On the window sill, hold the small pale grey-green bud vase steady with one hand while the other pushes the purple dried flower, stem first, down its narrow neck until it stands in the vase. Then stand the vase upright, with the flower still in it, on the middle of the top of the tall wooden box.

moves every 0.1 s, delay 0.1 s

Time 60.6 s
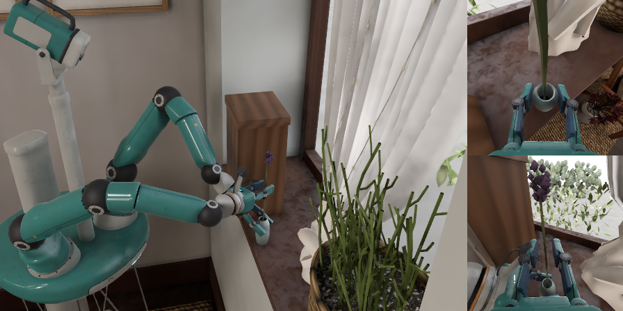C530 R526699542567514573574500433030e415680503 L526735541570564467457500410042e447658606

hold
R497500499
R489499491
R479497480
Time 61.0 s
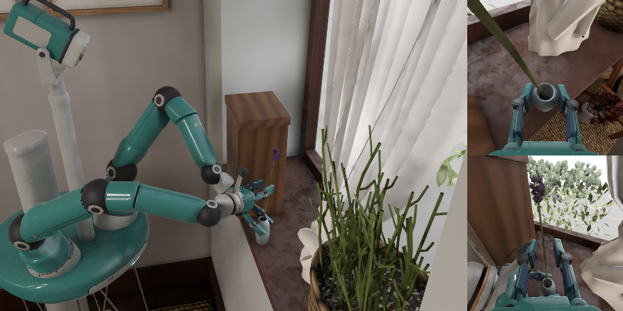C530 R524699541566514573574500433030e414679501 L526735542570564467457500410042e447658606

R472494472501500499500
R469493468
R469495468501500500500 L499497501
R469496469 L498492501
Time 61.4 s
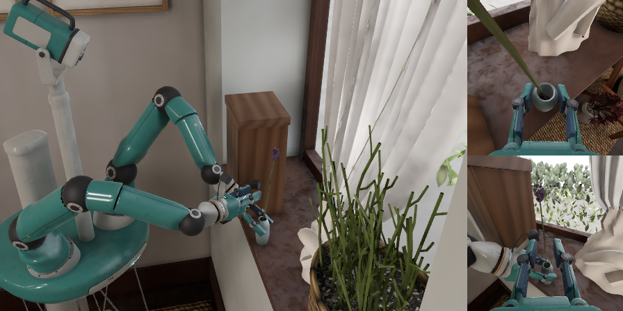C530 R512696528567513573574500432030e403671493 L526735542569564467457500410042e447658606

R471499473 L499486501
R474501479499499500500 L498484501
R484502489 L498489501
R494501497499499501500
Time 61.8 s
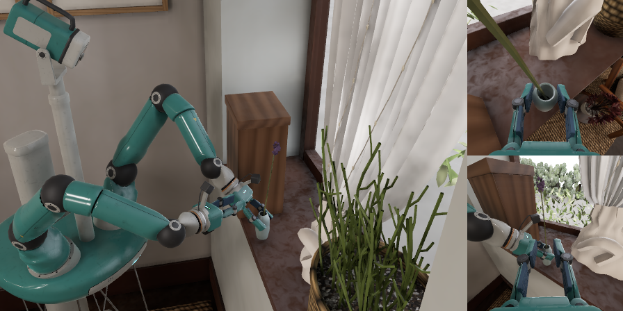C530 R502695518567513573574500432030e395667488 L526729541570564467457500410042e445656608

hold
hold
hold
hold
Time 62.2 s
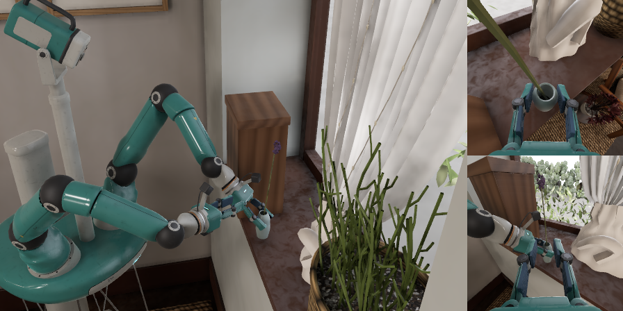C530 R503696518566514573574501433030e395667488 L527729541569564467457500410042e445656608

R498499502 L497500503
R499499502
L498502501
hold
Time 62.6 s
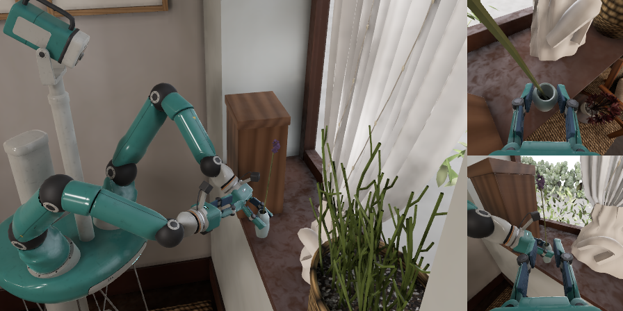C530 R503695518566514573574500433030e396668488 L526729542570564467457500410042e444656608

R499501500
hold
L497495502500499500500
L497486502
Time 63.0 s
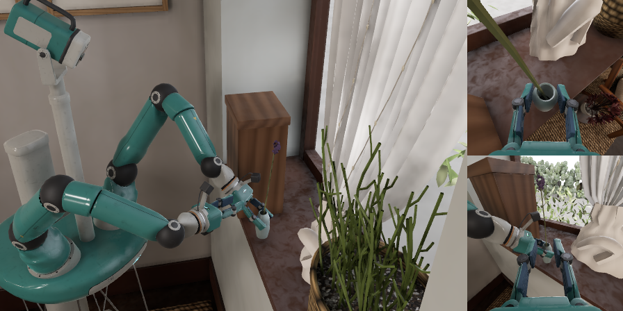C530 R503695518566514573574500433030e395667488 L526728542570564468458500409042e444655608

L498475501500497500500
L498466500500494500500
L497459500500493500500
L495453500500493500500
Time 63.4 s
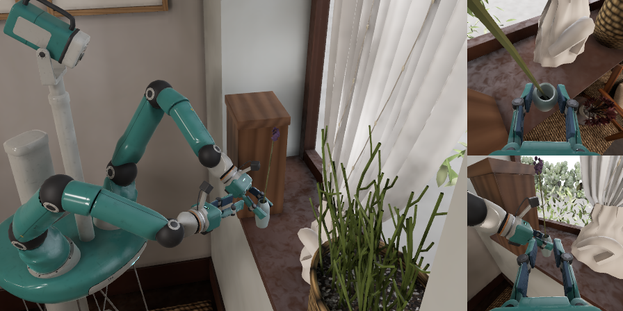C530 R503695518566514573574500433030e395667488 L526714542572564473464500407042e439653609

L494447501500494500500
L494445502500495500500
L494445503
L495445504
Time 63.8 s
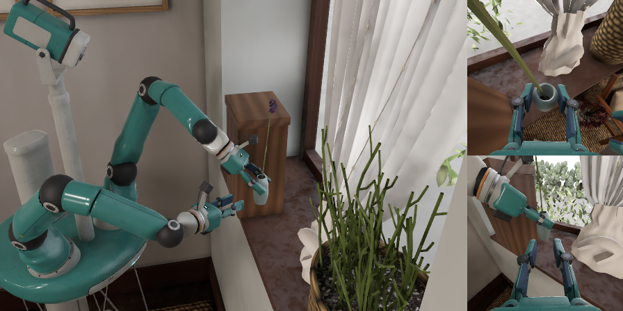C530 R503695518566514573574500433030e395667488 L524690542573565478471500404042e434650611

L495445506
L495445509
L494446513500501499500
L494447517500502499500
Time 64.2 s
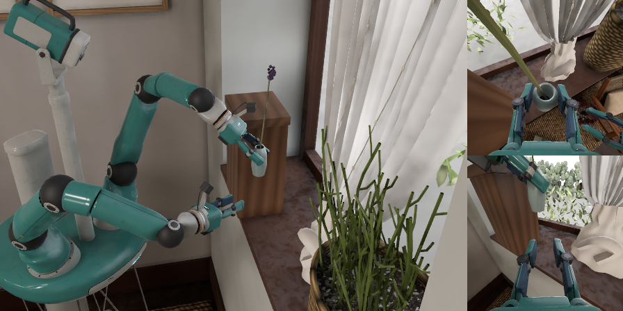C530 R503695518566514573574500433030e395667488 L522666546573565477470500405042e432649611

L494449522
L495452526500501500500
L495456531500501500500
L496462537
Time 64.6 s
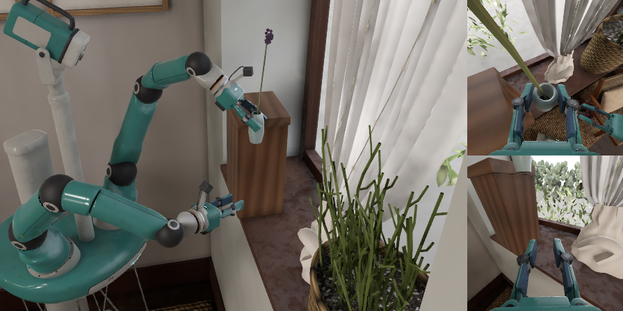C530 R503695518566514573574500433030e395668488 L519645556572565476468500405042e432650610

L497471543500497499500
L498482548500494499500
L500491551500492499500
L501499550500491500500
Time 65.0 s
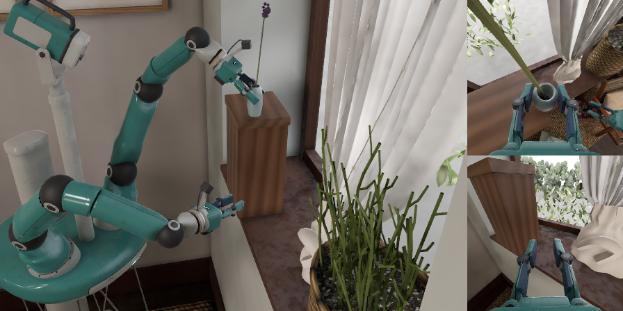C530 R503695518566514573574500433030e395667488 L519635576574564480474500403042e431649614

L502504545500490500500
L503507539500491500500
L502507533501492500500
L501506527500493500500
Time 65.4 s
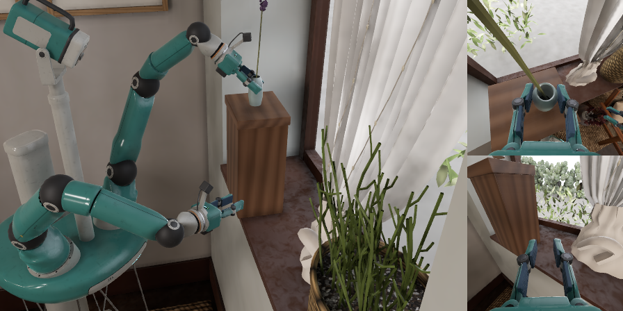C530 R503695518566514573574500433030e396668488 L521637593576564490487500401042e427649622

L499507519500495500500
L498508509
L498508502
L498507500
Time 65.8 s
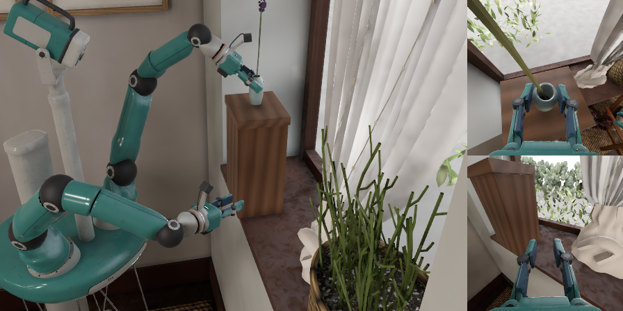C530 R503695518566514573574500433030e396668488 L521640598576564493491500400042e424649625

L498507500
L499506501
L498504501
L498504501
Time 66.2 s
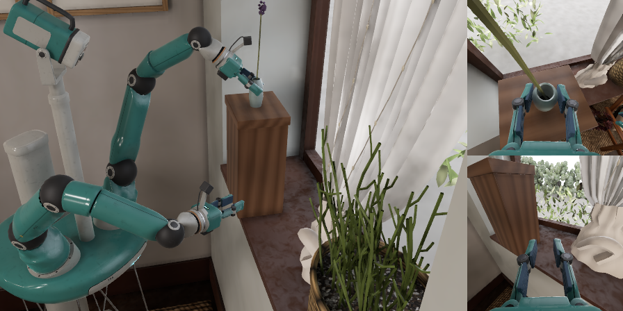C530 R503695518566514573574500433030e396668488 L521641598577564493491500400042e423649626

hold
hold
L498504501500500501529
hold
hold
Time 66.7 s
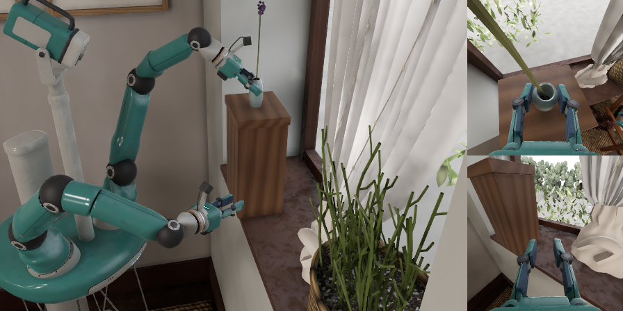C530 R503695518566514573574500433030e396668488 L521642598576564493491500400051e423649626

hold
hold
hold
L493500501
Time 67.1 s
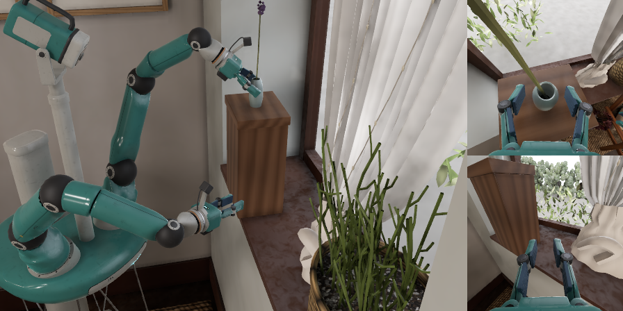C530 R503695518566514573574500433030e396668488 L521642598576564493491500400071e423649626

L483497502
L471494504
L461493505
L457495505
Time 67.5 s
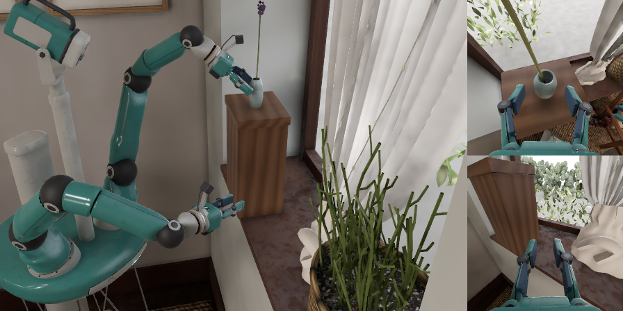C530 R503695518566514574574500433030e396668488 L510640599576564493491500400071e416649632

L459497505500500500500
L470499503
L487501501
hold
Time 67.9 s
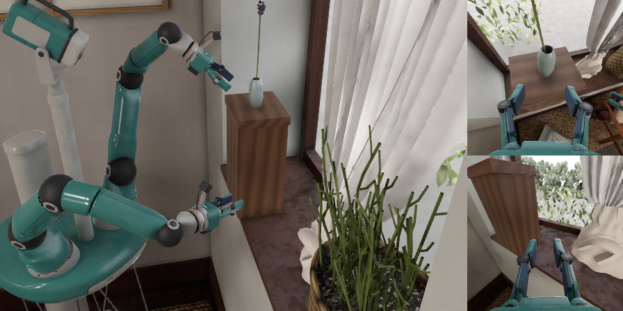C530 R503695518566514573574500433030e396668488 L498638600577564493491500400071e411650639

hold
hold
hold
hold
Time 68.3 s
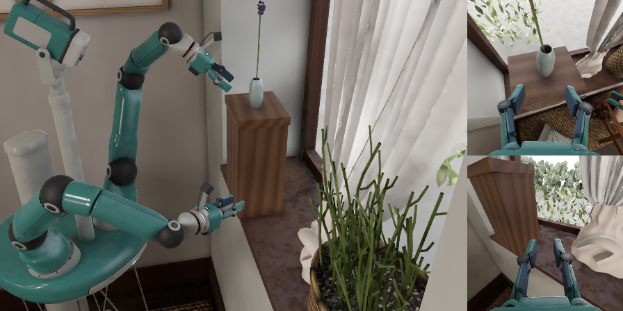C530 R503695518566514573574500433030e396668488 L498638600576564493491500400071e411650638

L497501501
hold
hold
L499501500
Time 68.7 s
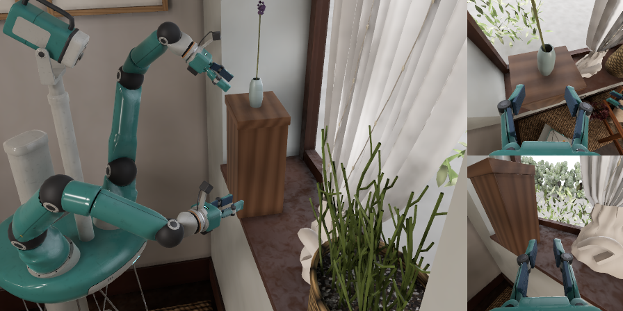C530 R503695518566514573574500433030e396668488 L498638600576564493491500400071e411650639

hold
hold
hold
hold
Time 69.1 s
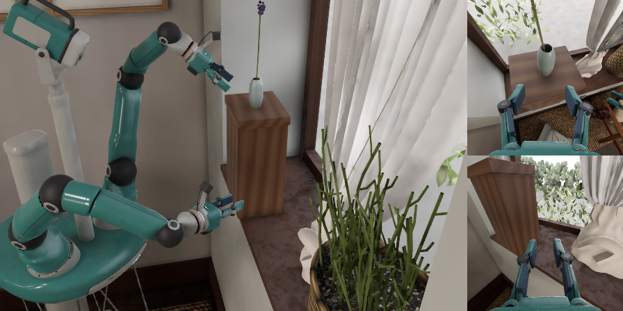C530 R503695518566514573574500433030e396668488 L497638600576564493491500400071e411650639

hold
hold
hold
hold
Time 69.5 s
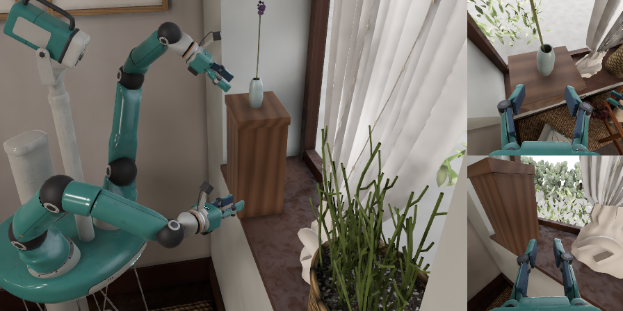C530 R503695518566514573574500433030e396668488 L498638600576564493491500400071e411650638

hold
hold
hold
hold
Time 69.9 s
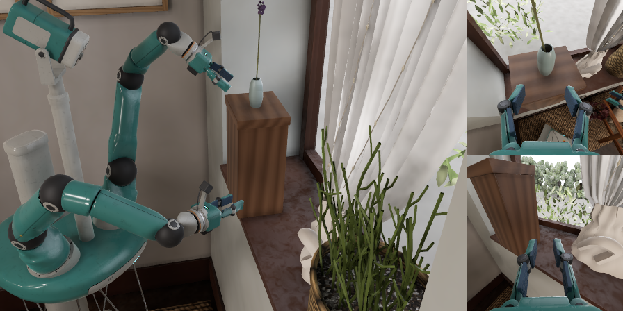C530 R503695518566514573574500433030e396668488 L498638600576564493491500400071e411650638

hold
hold
hold
hold
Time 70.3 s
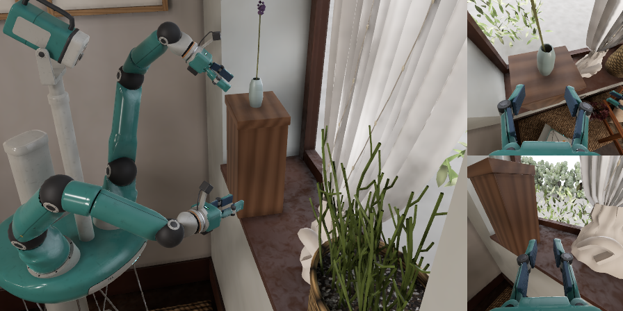C530 R503695518566514573574500433030e396668488 L498638600576564493491500400071e411650638

done
